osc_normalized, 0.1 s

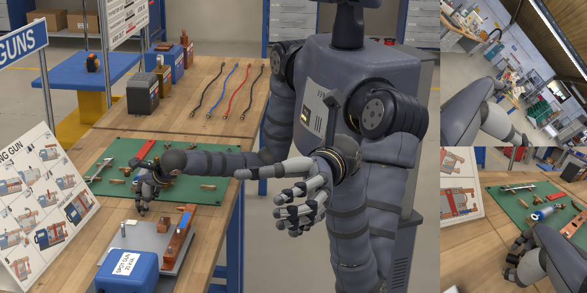R 475 -363 10, 31 2 -95, 6 -100 0, 22, tips 15 21 124, 15 72 125, 6 44 75, -10 40 66, -21 39 60. L 462 489 501, 100 7 4, 8 -99 -11, 96, tips 15 12 123, 21 -106 124, 4 -106 125, -13 -107 122, -28 -104 102. Base. Camera 737 1124 872, -30 -86 -41, -95 33 -1

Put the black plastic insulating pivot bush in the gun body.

[0.000, 0.000, 0.000, 0.000, 0.000, 0.000, 0.69, 0.000, 0.000, 0.000, 0.000, 0.000, 0.000, 0.000, 0.000, 0.000, 0.000, 0.000, 0.000, 0.000, 0.000, 0.000, 0.000, 0.000, 0.000, 0.000, 0.000, 0.000, -1.00, 0.000, 0.000, 0.000, 0.000, 0.000, 0.000, 0.000, 0.000, 0.000, 0.000, 0.000, 0.000, 0.000, 0.000, 0.000, 0.000, 0.000, 0.000]
